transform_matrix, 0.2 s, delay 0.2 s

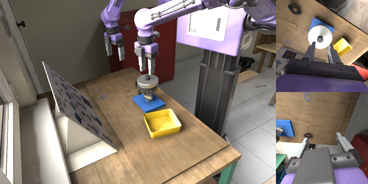R 416 -354 192, 0 0 -100, 0 -100 0, 94. L 452 -83 208, 0 1 -100, -1 100 1, 42. Base. Camera 1010 465 606, -56 -62 -55, -71 70 -6
right matrix: 1.000 0.000 0.000 0.416 0.000 -1.000 0.001 -0.354 0.000 -0.001 -1.000 0.192; gripper: 0.094
left matrix: -1.000 -0.010 -0.001 0.452 -0.010 1.000 0.005 -0.083 0.001 0.005 -1.000 0.208; gripper: 0.042
base: 0.000 0.000 0.000

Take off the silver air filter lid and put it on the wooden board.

right matrix: 1.000 0.000 0.000 0.416 0.000 -1.000 0.000 -0.354 0.000 0.000 -1.000 0.192
left matrix: -1.000 -0.010 0.004 0.454 -0.010 1.000 0.000 -0.085 -0.004 -0.001 -1.000 0.208
